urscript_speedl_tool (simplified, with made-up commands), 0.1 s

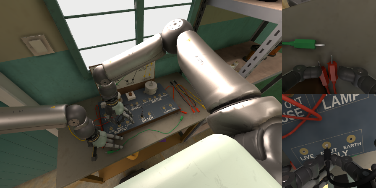R -125 574 291, 7 98 -17, 98 -4 21, 5, tips 0 -14 144, 23 78 145, 0 8 146, -23 78 145. L -203 654 185, 8 100 0, -99 8 -9, 21, tips 0 21 129, 23 -103 129, 0 -18 128, -23 -103 129. Base. Head -24 49. Camera 663, 0 76 65, 100 0 0

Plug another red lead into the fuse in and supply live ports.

right: speedl(in_tool([0.000, -0.001, 0.014, 0.00, 0.00, 0.00]), a=5)
right: rq_move(255)
right: set_thumb([0.000, 0.000, 0.000])
right: set_index([0.000, 0.000, 0.000])
right: set_middle([0.000, 0.000, 0.000])
right: set_ring([0.000, 0.000, 0.000])
left: speedl(in_tool([0.005, 0.008, 0.019, 0.00, 0.00, 0.00]), a=5)
left: rq_move(206)
left: set_thumb([0.000, 0.000, 0.000])
left: set_index([0.000, 0.000, 0.000])
left: set_middle([0.000, 0.000, 0.000])
left: set_ring([0.000, 0.000, 0.000])
set_base([0.000, 0.000, 0.00])
set_head([0.00, 0.00])
